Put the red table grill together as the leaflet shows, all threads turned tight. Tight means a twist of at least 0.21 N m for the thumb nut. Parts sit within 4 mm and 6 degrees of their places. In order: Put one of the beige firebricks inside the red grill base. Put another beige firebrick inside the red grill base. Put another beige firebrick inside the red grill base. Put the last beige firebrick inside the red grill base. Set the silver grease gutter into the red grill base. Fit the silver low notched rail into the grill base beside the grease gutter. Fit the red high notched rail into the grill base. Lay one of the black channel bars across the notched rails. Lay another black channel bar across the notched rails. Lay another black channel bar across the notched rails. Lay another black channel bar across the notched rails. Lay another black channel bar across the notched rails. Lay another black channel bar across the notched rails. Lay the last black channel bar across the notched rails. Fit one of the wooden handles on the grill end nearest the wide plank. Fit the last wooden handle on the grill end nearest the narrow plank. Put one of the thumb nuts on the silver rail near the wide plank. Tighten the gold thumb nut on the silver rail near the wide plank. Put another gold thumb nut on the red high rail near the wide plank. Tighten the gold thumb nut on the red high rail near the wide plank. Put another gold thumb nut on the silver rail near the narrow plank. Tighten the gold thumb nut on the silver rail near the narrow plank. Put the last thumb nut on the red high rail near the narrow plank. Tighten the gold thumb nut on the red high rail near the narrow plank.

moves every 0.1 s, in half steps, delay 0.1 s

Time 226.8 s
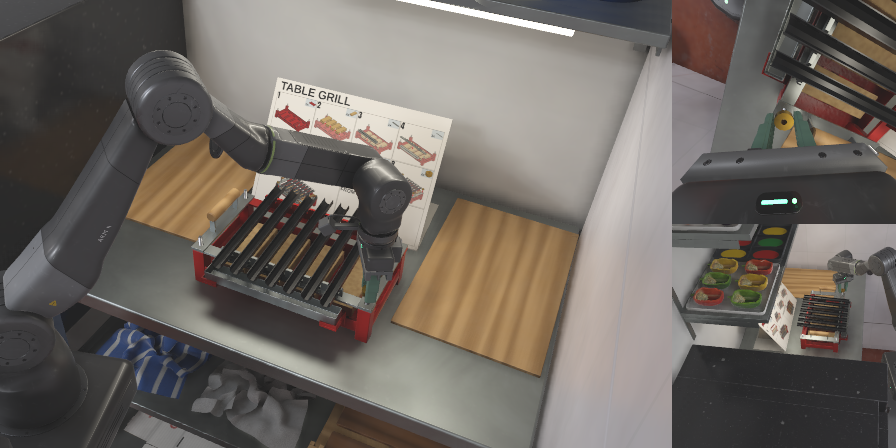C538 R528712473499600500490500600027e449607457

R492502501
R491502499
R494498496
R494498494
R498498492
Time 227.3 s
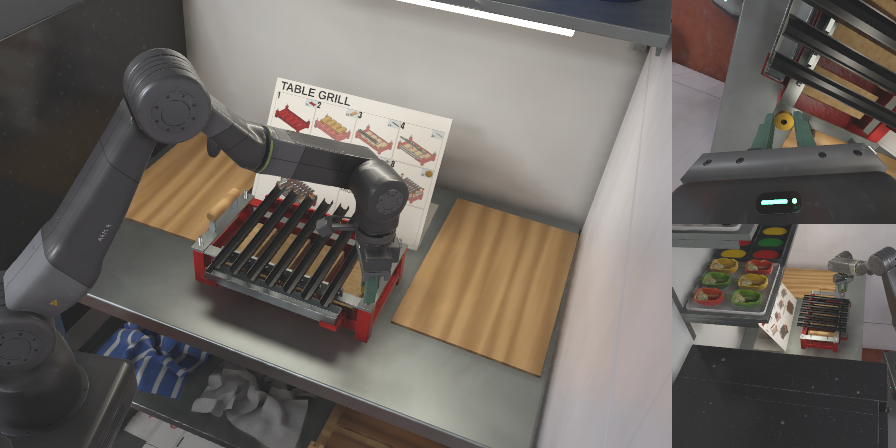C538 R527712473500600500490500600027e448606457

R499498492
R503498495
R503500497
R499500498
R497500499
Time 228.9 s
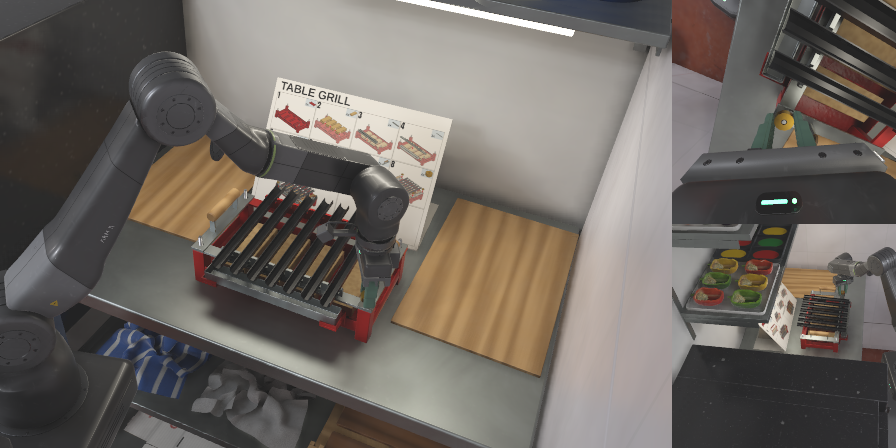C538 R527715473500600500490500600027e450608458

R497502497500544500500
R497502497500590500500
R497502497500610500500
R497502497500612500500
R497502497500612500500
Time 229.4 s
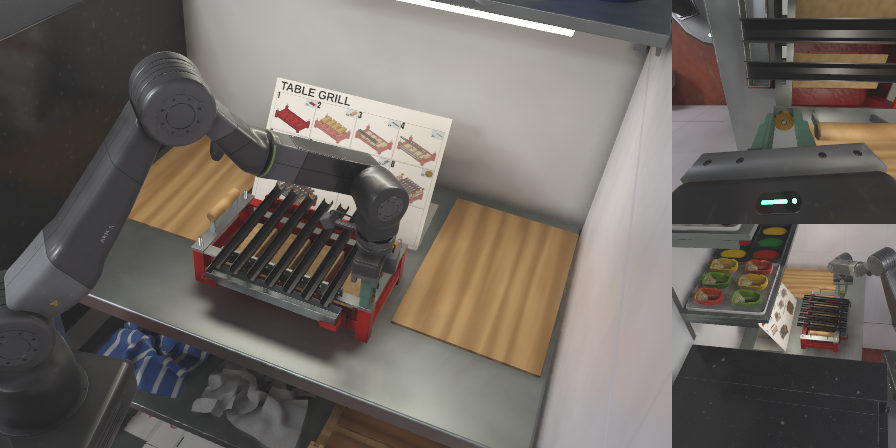C538 R528715473500600500550500586027e450608458

R497502497500612500500
R497502497499612498500
R497500497499612498500
R497500497500610500500
R497500497500610500500
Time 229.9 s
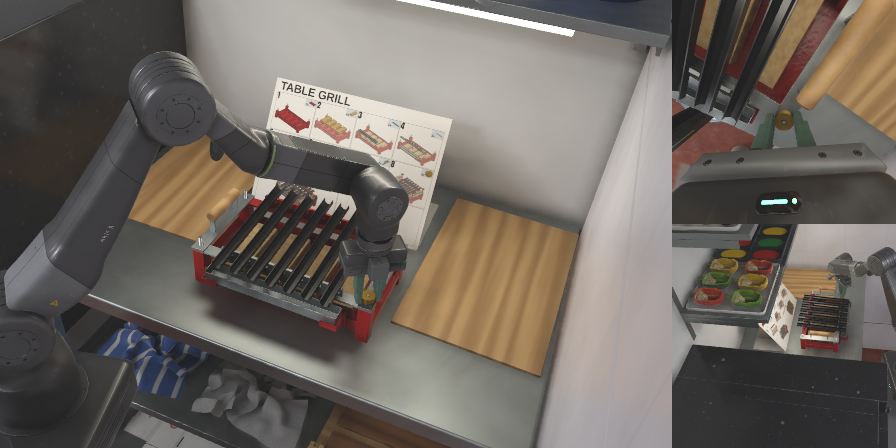C538 R528715473500600500600500502027e450608458

R497500497500612500500
R497500497500612500500
R497500497500612500500
R497500497500612500500
R497500497500612500500
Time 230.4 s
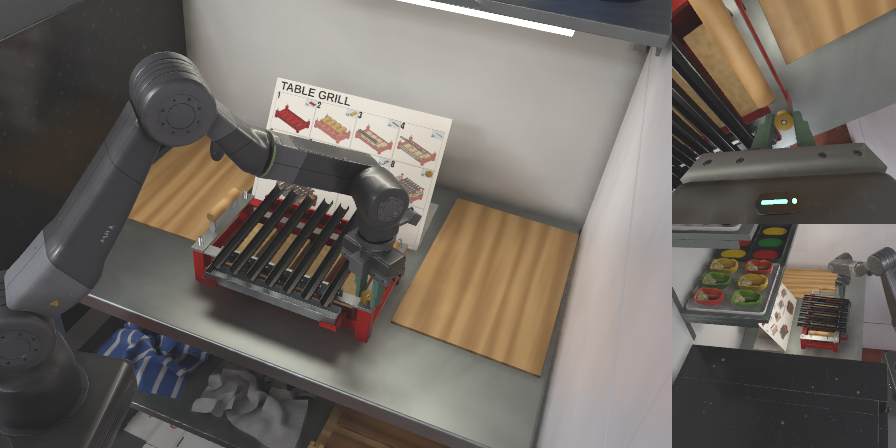C538 R528715473500600500553500415027e450608458

R497500497500612500500
R497500497500612500500
R495500497500612500500
R495500497500612500500
R495500497500612500500
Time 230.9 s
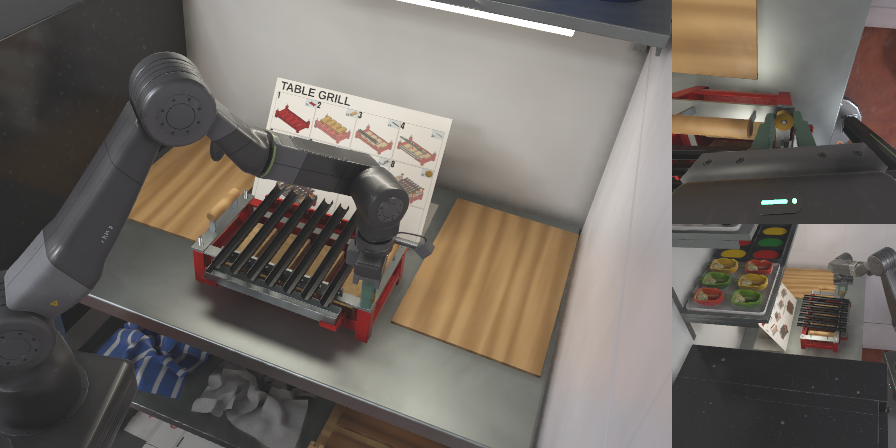C538 R528715473500600500455500411027e450608458

R495500497500610500500
R495500497500610500500
R497500497500612500500
R497500497500612500500
R497500499500612500500
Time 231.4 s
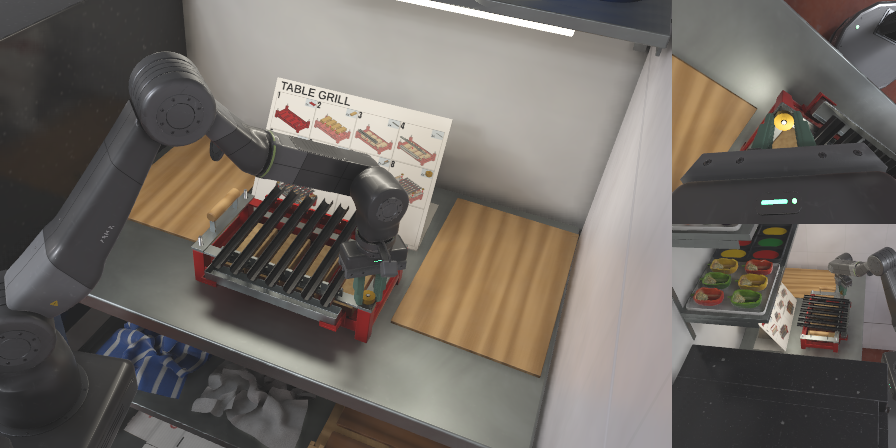C538 R528716473500600500400500492027e450608458

R497500499500612500500
R497500499500612500500
R497500499500604500510
R497500499500568500509
R497500499500530500500
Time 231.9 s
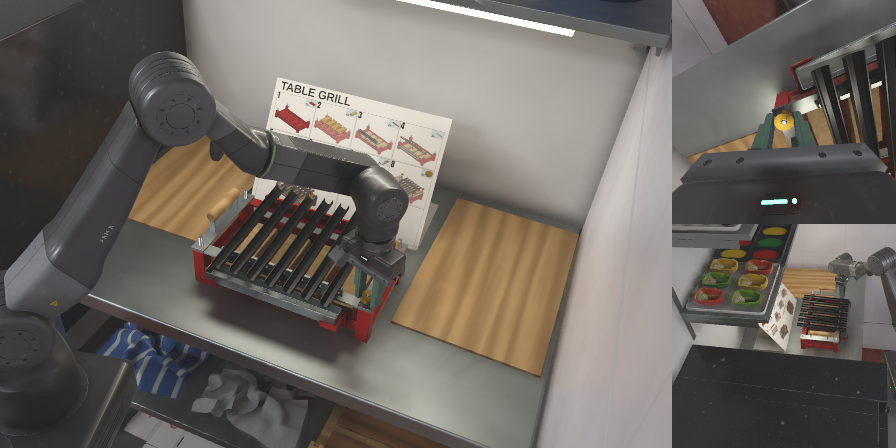C538 R528716473500600500438500578027e450608458

hold
R497498499500502500500
R497498499
hold
hold
hold
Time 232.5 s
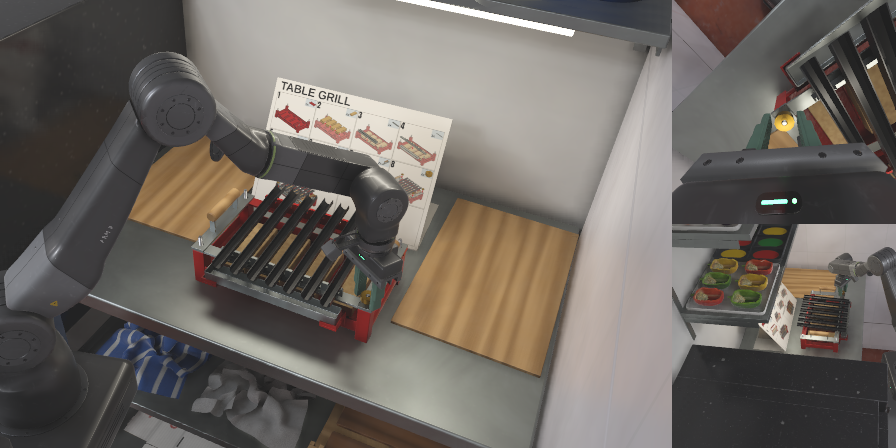C538 R527716473500600500444500583036e450608458

R497498499500454500500
R497498499500406500500
R498498501500388500500
R498498501500388500500
R497498499500388500500
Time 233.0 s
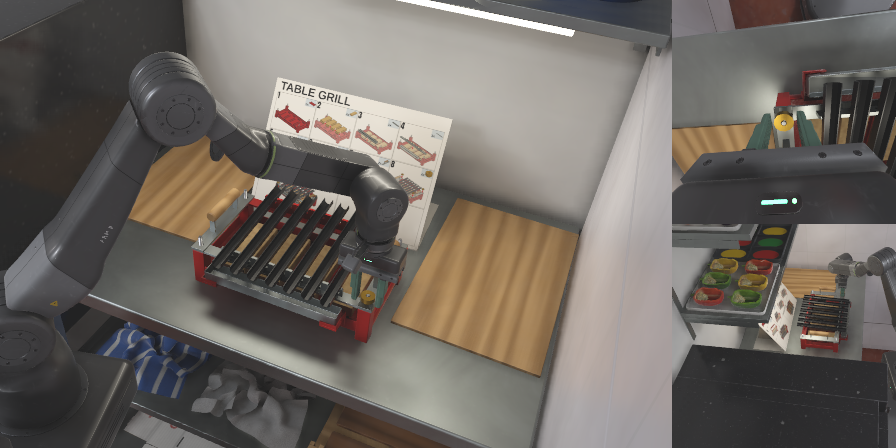C538 R527716473500600500402500521036e450608458

R497498499500388500500
R499498498500388500500
R497498499500388500500
R497498499500388500500
R498498501500388500500
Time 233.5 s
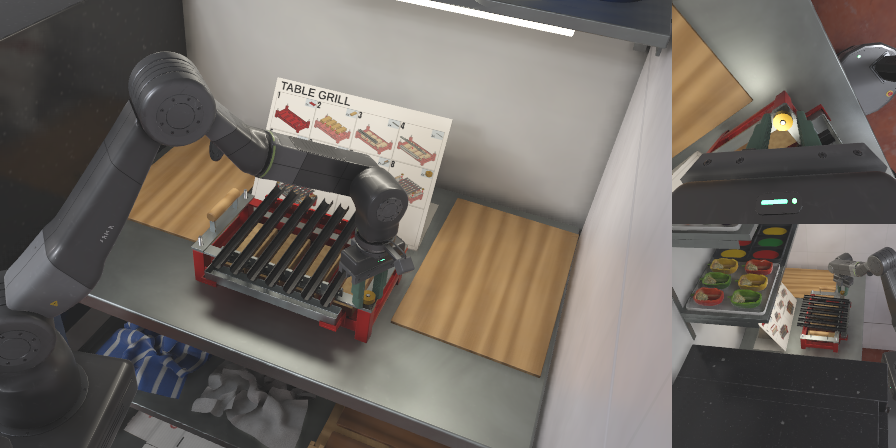C538 R527716473500600500432500426036e450608458

R498498501501388502500
R497500499501388502500
R497500499500388500500
R497498499500388500500
R498496501500388500500
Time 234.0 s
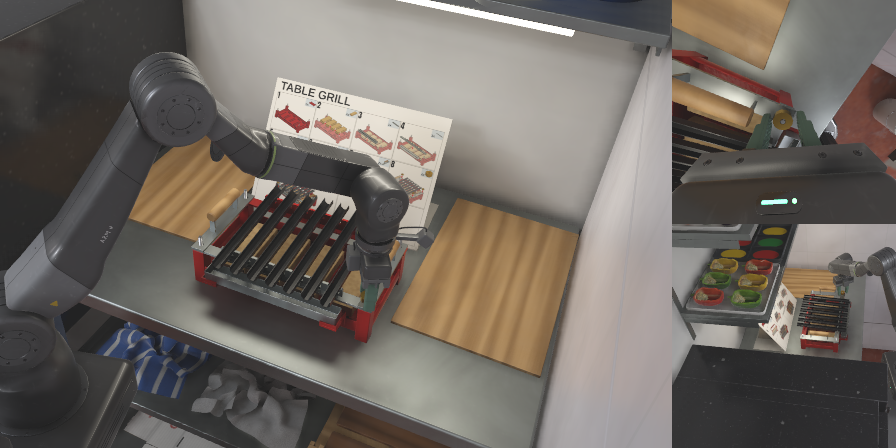C538 R527716473500600500530500405036e450608458

R497498499500388500500
R497498499500388500500
R497498499500388500500
R499498498500388500500
R498498501500388500500
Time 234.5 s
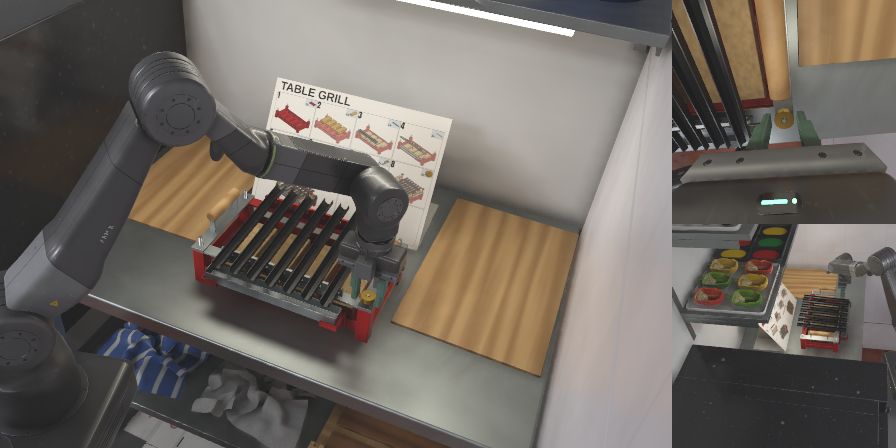C538 R527715473500600500597500478036e450608458

R498498501502388499500
R497498499502388499500
R497498499500388500500
R497500499500388500500
R498500501500388500500
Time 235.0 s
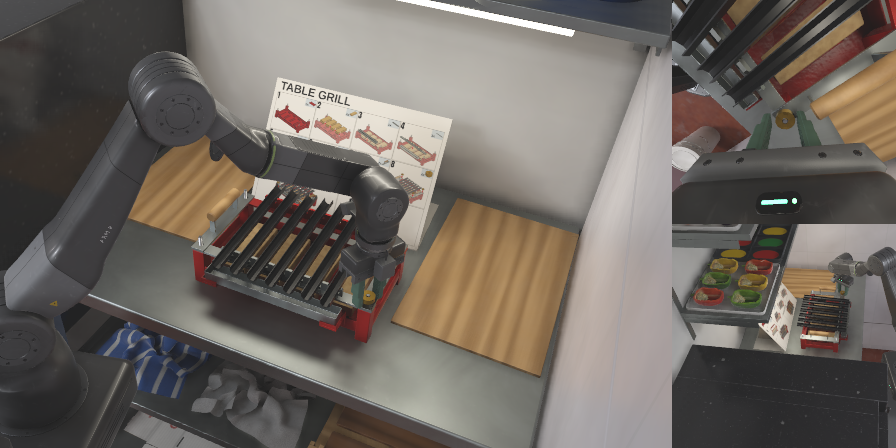C538 R527715473500600500568500573036e450608458

R497498499500396500464
R497498499500430500500
R497498499500470500500
R497498499500492500500
R497498497
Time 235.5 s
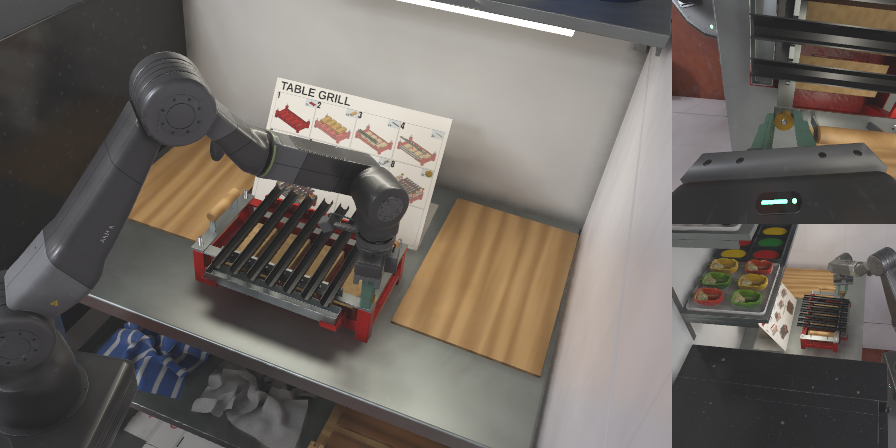C538 R527716473500600500521500598027e450608458

hold
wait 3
R497498497500546500500
R497498497500594500500
R499498496500612500500
R496498495500614500500
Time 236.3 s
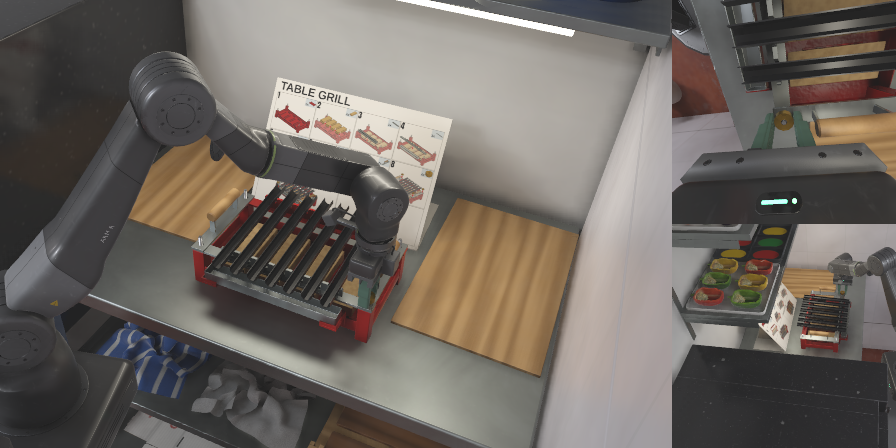C538 R527716473500600500560500580027e450608458

R496498495500616500500
R496498495498616501500
R496498495498614501500
R496498495498614501500
R496498495498616501500
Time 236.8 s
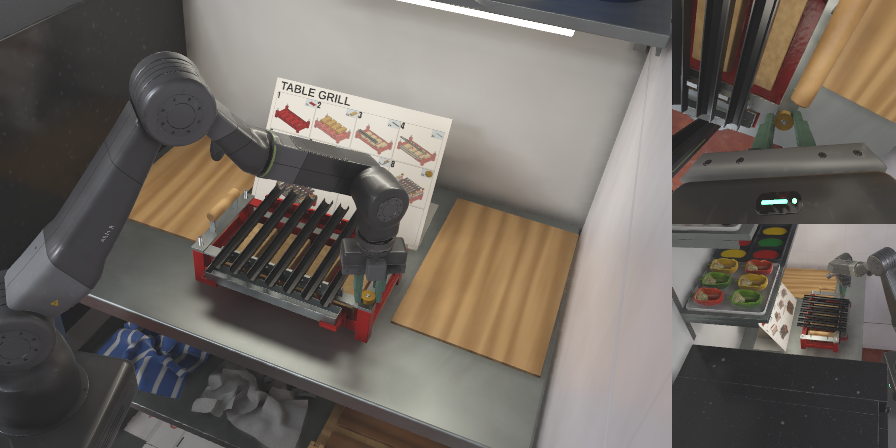C538 R528716473500600500599500488027e450608458

R496498495498616501500
R496498495500614500500
R494498496500614500500
R494498496498614501500
R494498496499616503500
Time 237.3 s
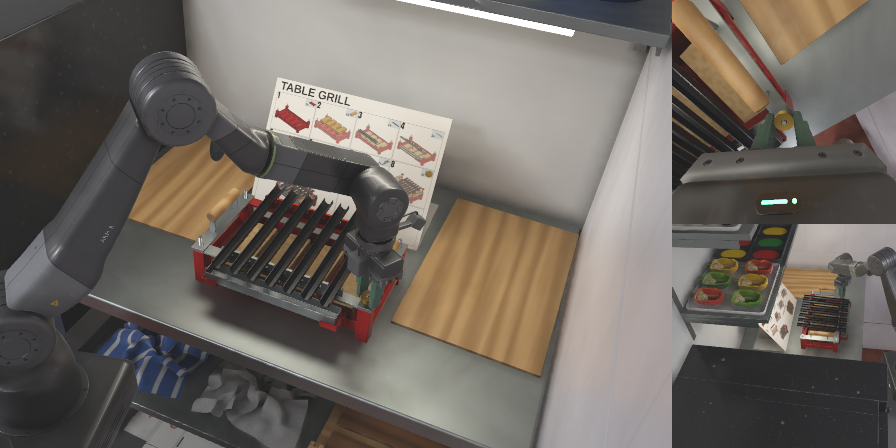C538 R528716473500600500540500408027e450608458

R494498496500616500500
R494498496500614500500
R494498496501614502500
R494498496501616502500
R495498497500616500500
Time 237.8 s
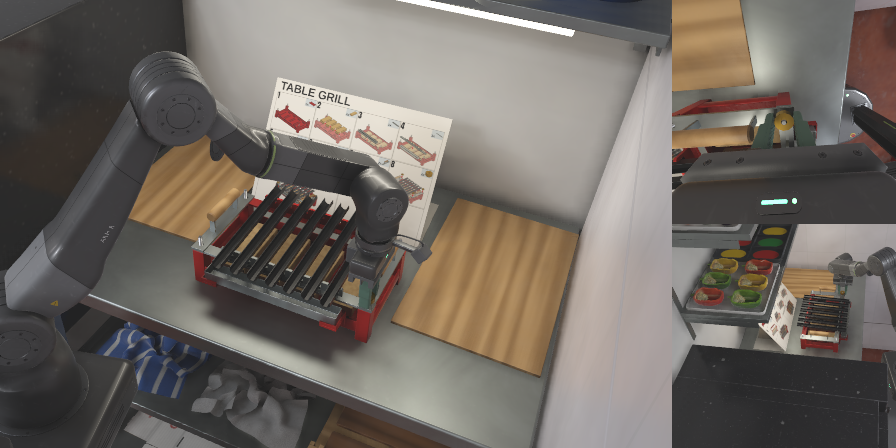C538 R528716473500600500440500420027e450608458

R495498497500614500500
R495498497500614500500
R495498497500614500500
R495498497500616500500
R495498497500616500500
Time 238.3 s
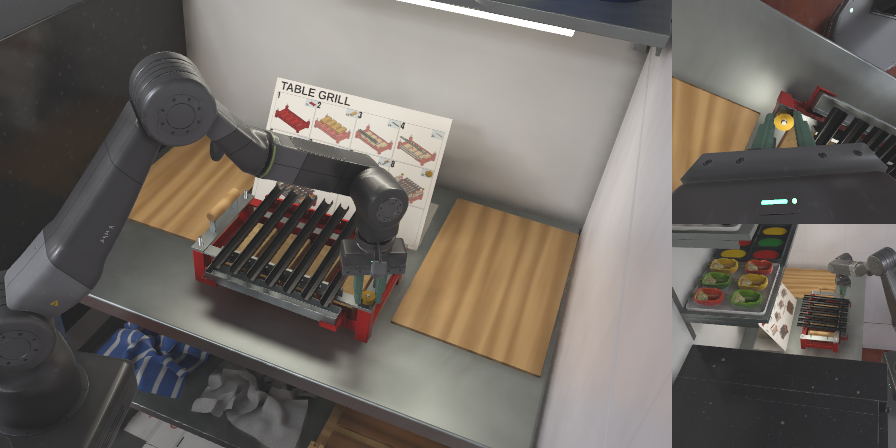C538 R528716473500600500401500511027e450608458

R497498497500614500500
R497498497500608500510
R497498497500572500509
R497498497500534500500
hold
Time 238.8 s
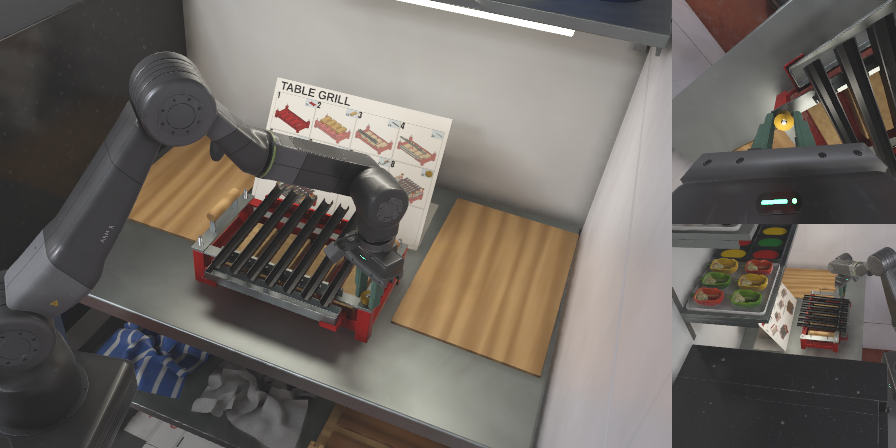C538 R527716473500600500442500581027e450608458

hold
hold
hold
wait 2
R498498501500454500500
R498498501500408500500
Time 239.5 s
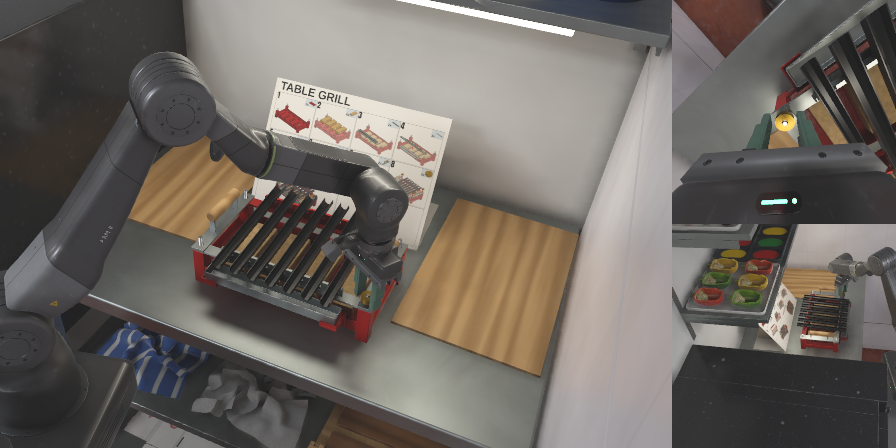C538 R527716473500600500441500581036e450608458

R498498501500390500500
R497500499500388500500
R497500499500388500500
R497498499500388500500
R497498499500388500500
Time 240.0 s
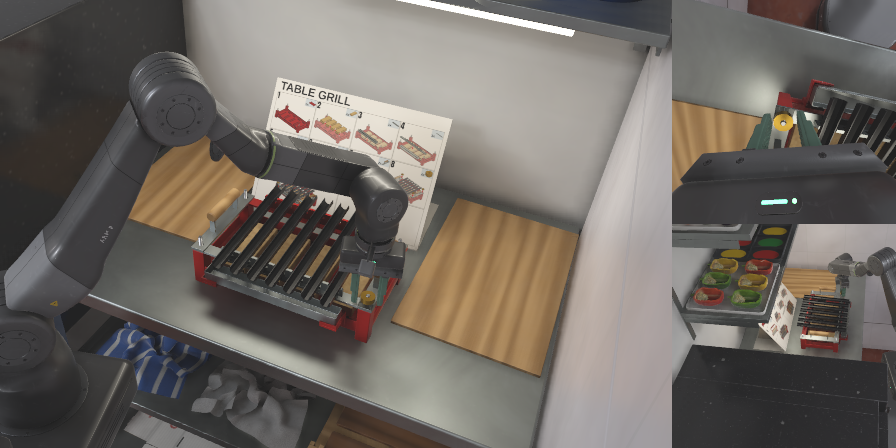C538 R527716473500600500402500481036e450608458

R497498499500388500500
R497498499501388502500
R498498501501388502500
R500498500500388500500
R497498499500386500500
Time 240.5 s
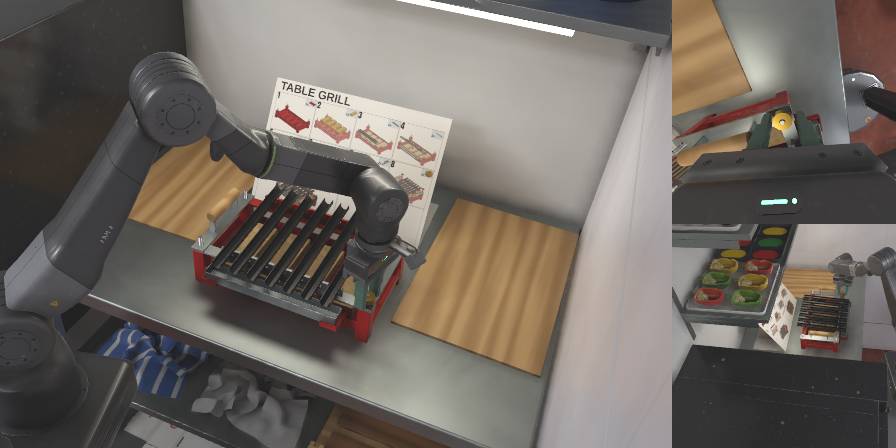C538 R527716473500600500467500406036e450608458

R497498499500386500500
R497498499500388500500
R498498501500388500500
R498498501500388500500
R497500499500388500500
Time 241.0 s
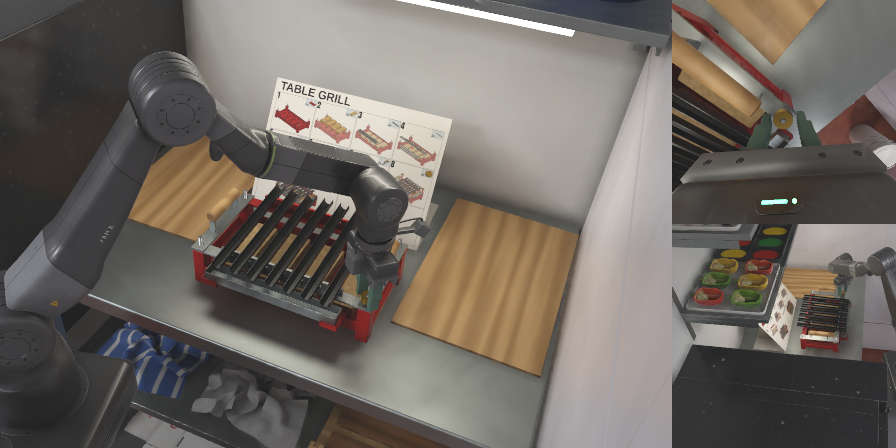C538 R527716473500600500557500418036e450608458

R497500499500388500500
R497498499500388500500
R497498499500388500500
R497498499500388500500
R500498500500388500500
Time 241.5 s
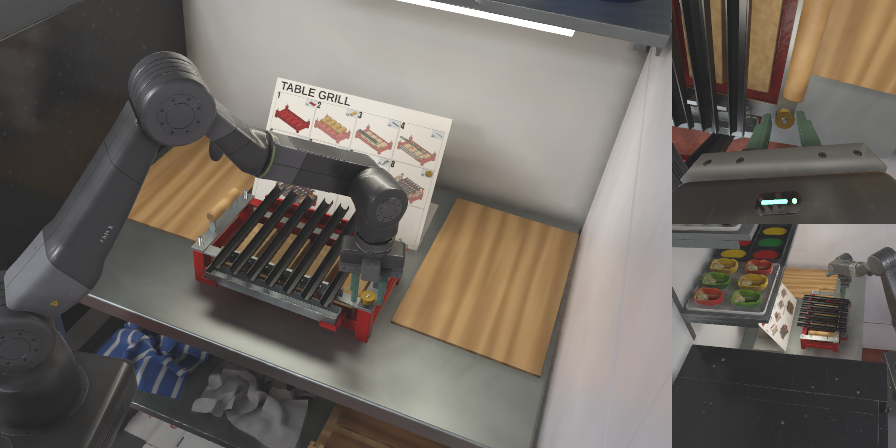C538 R527716473500600500600500508036e450608458

R500498500500388500500
R497500499500394500464
R497498499500430500500
R497498499500470500500
R497498499500492500500
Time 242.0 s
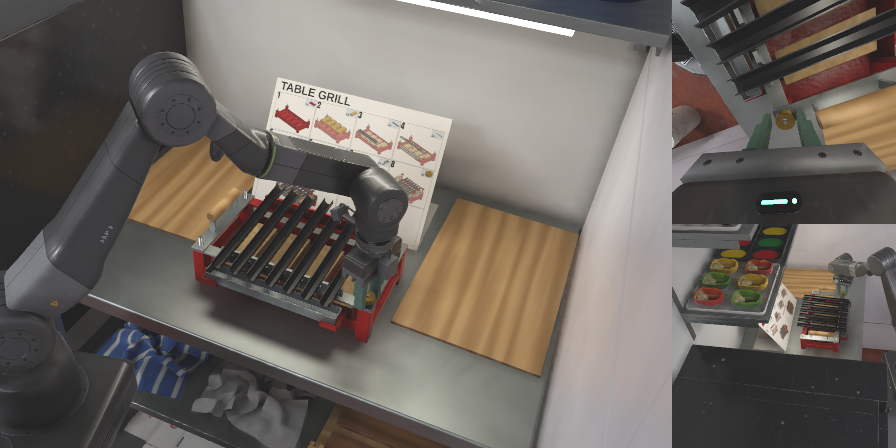C538 R527716473500600500561500579036e450608458

hold
R495498497
hold
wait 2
R495498497500546500500
R495498497500594500500
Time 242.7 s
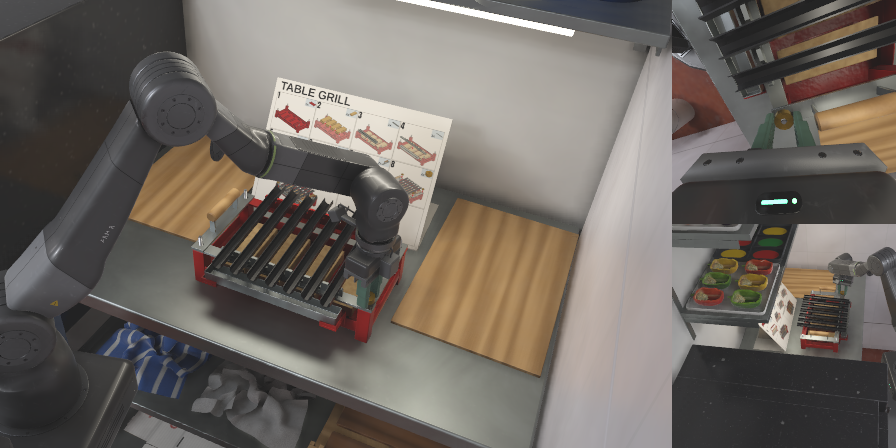C538 R528716473500600500562500578026e450608458

R495498497500612500500
R495498497500614500500
R495498497500614500500
R495498497500614500500
R497498497500614500500
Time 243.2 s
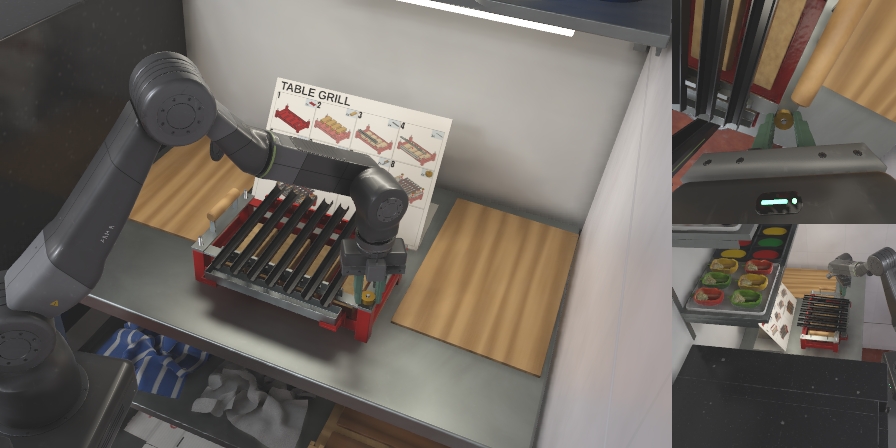C538 R528716473500600500599500488026e450608458

R497498497500616500500
R497498497500616500500
R497498497500614500500
R497498497500614500500
R497498497500614500500
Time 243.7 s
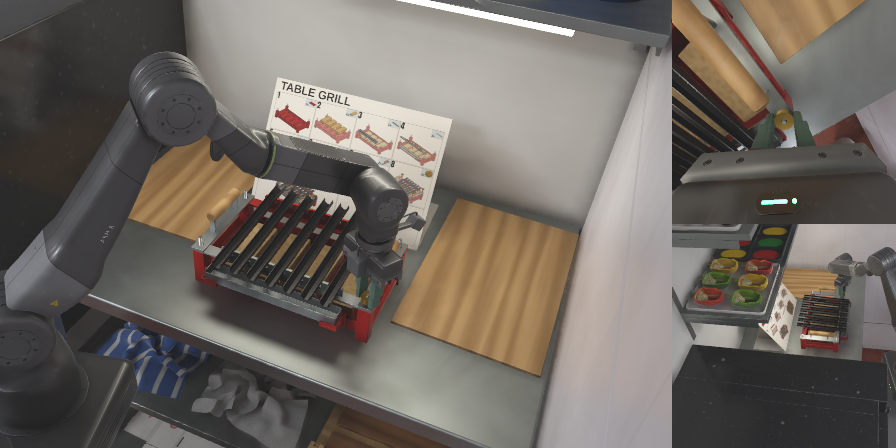C538 R528716473500600500540500408026e450608458

R497498497500614500500
R497498497500614500500
R497498497500616500500
R497498497500616500500
R497498497500614500500
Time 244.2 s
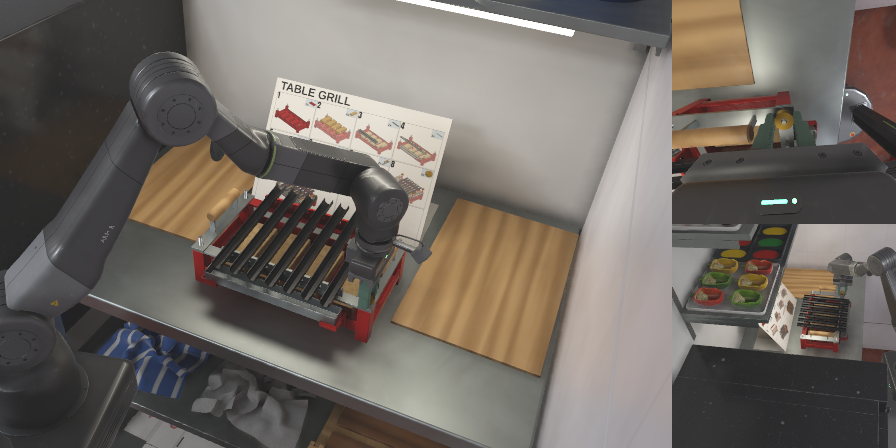C538 R528716473500600500440500420026e450608458

R496498495500614500500
R496498495500614500500
R496498495500616500500
R496498495500616500500
R496498495498614501500
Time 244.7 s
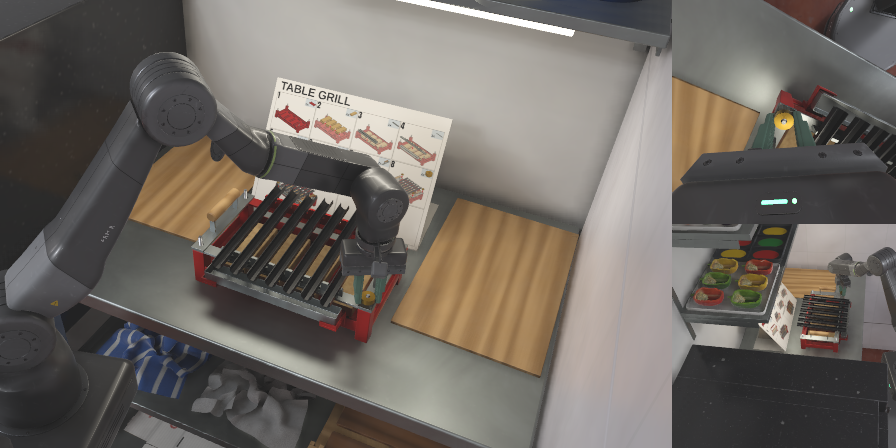C538 R528716473500600500401500511026e450608458

R496498495498614501500
R496498495498608501510
R496498495500572500500
R497498497500534500500
R497498497
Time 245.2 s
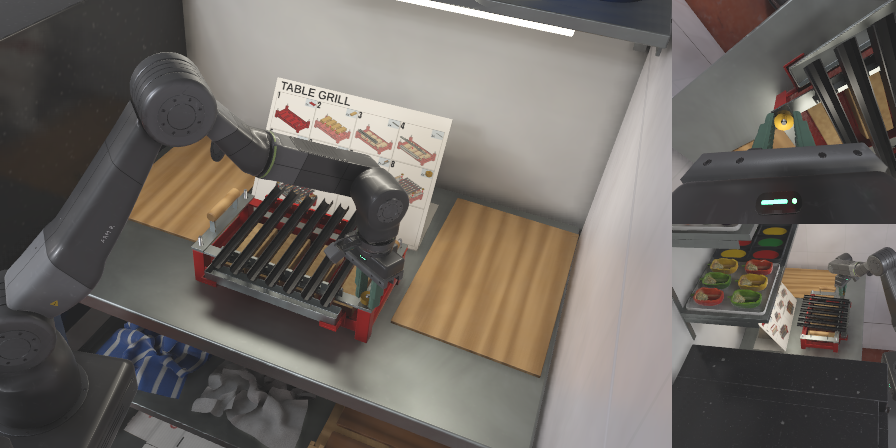C538 R527716473500600500441500581029e450608458

hold
hold
hold
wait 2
R498498501500454500500
R497498499500408500500
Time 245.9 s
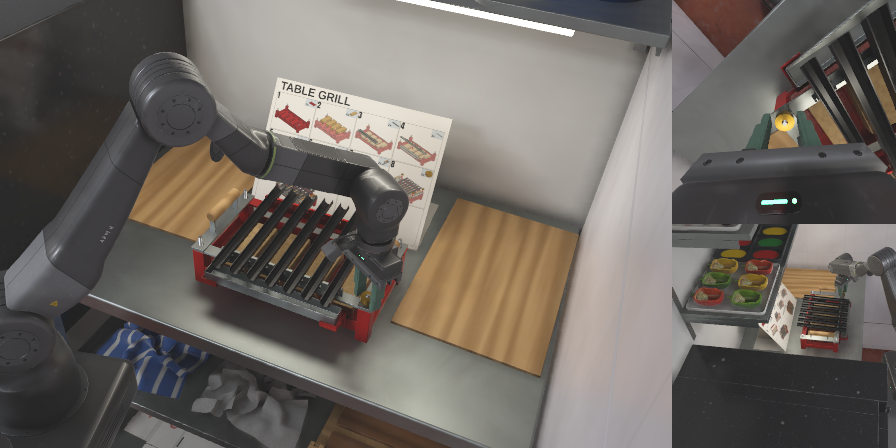C538 R527716473500600500434500575036e450608458

R497500499500390500500
R497498499500388500500
R498498501500388500500
R498498501500388500500
R497500499500388500500
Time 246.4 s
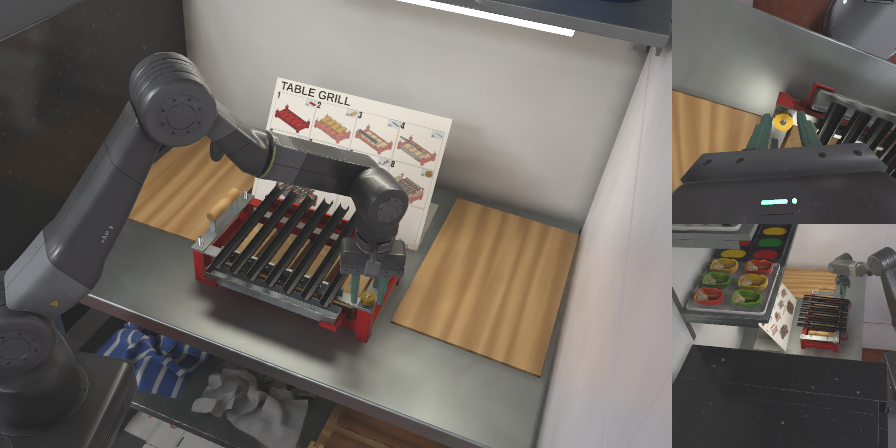C538 R527716473500600500402500481036e450608458

R497498499502388499500
R499498498502388499500
R499498498500388500500
R497500499498388501500
R496498501500388500500
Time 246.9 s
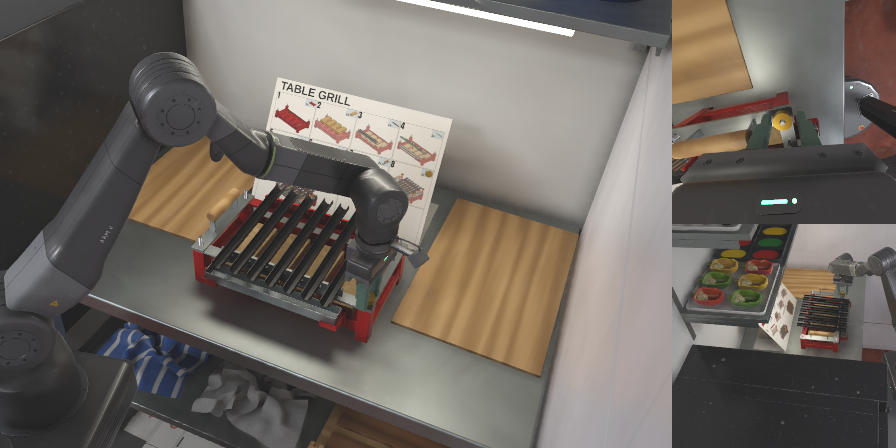C538 R527716473500600500467500406036e450608458

R498498501500388500500
R497498499500388500500
R497500499500388500500
R497498499500388500500
R497498499500388500500
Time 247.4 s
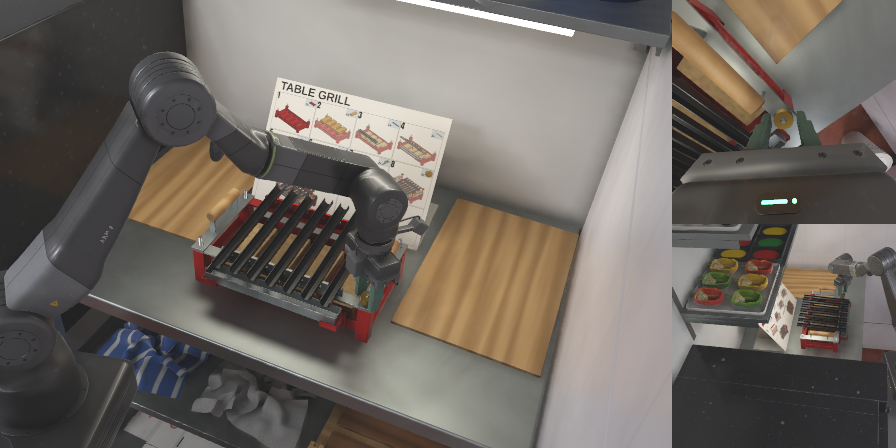C538 R527716473500600500573500431036e450608458

R497498499500386500500
R498498501500386500500
R498498501500388500500
R497498499500388500500
R499498498500388500500
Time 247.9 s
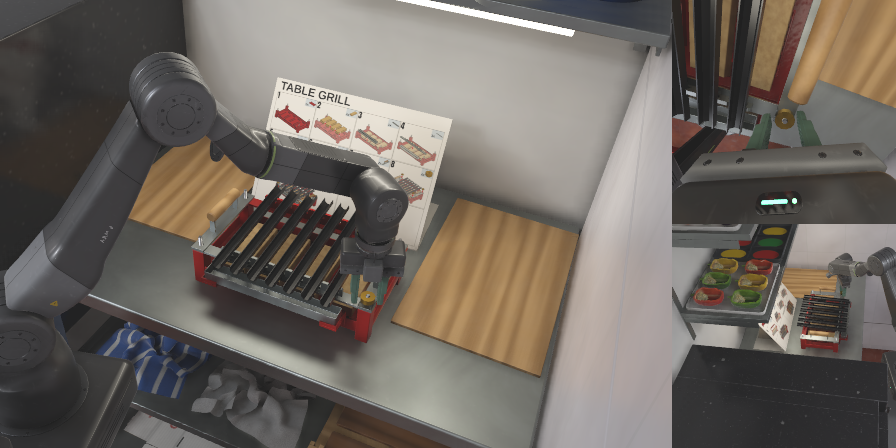C538 R527716473500600500598500519036e450608458

R499498498500388500500
R498500501500396500464
R498498501500430500500
R497498499500468500500
R497498499
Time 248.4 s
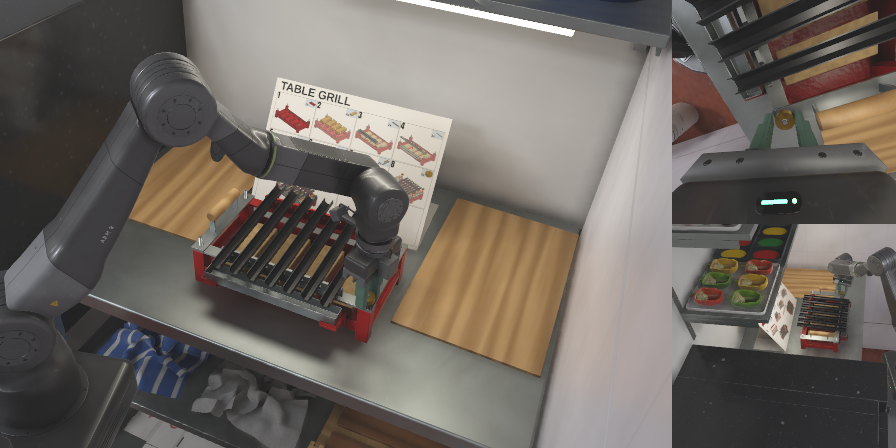C538 R528716473500600500560500580027e450608458

hold
hold
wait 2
R497498497500548500500
R497498497500594500500
R497498497500612500500
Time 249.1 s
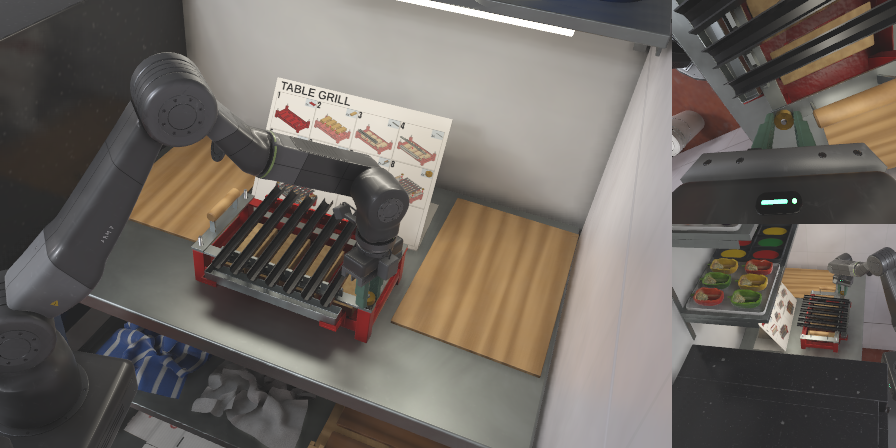C538 R528716473500600500582500557027e450608458

R497498497500614500500
R497498497500616500500
R497498497499616498500
R497498497499614498500
R497498497500614500500
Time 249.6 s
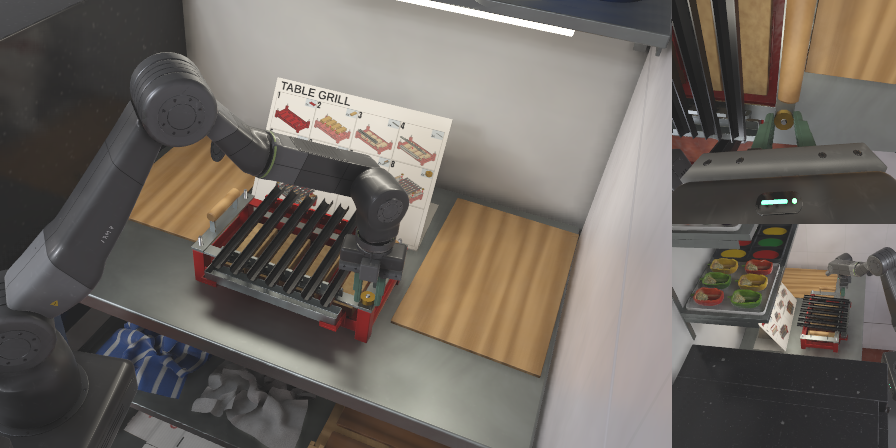C538 R528716473500600500591500458027e450608458

R497498497500616500500
R497498497500616500500
R497498497500616500500
R497498497500614500500
R497498497500614500500
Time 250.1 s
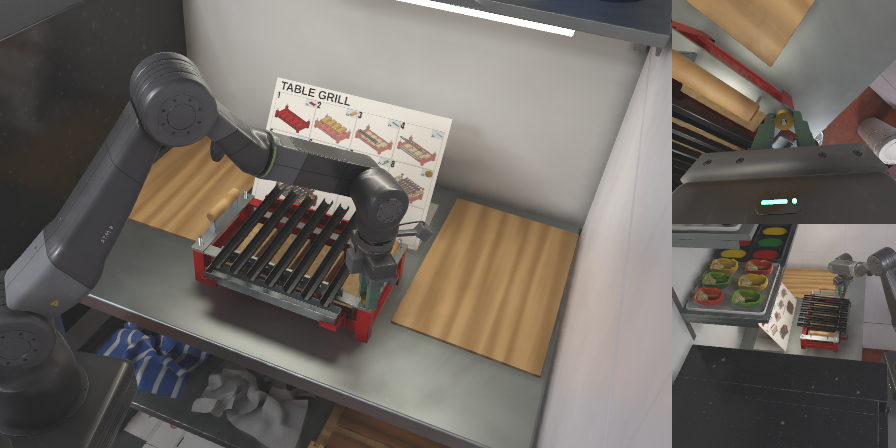C538 R528716473500600500510500400027e450608458

R497498497500616500500
R497498497500616500500
R497498497500616500500
R497498497500614500500
R497498497500614500500
